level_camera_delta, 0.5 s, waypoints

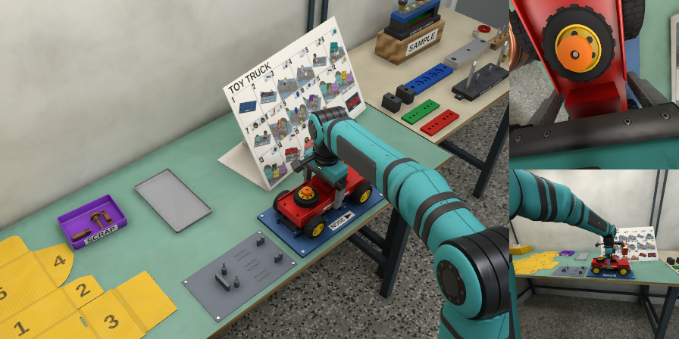R 171 1029 978, 0 100 0, -65 0 76, 100. Camera 1098, -1 70 72, 100 1 0

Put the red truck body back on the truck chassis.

R500437500500500500510
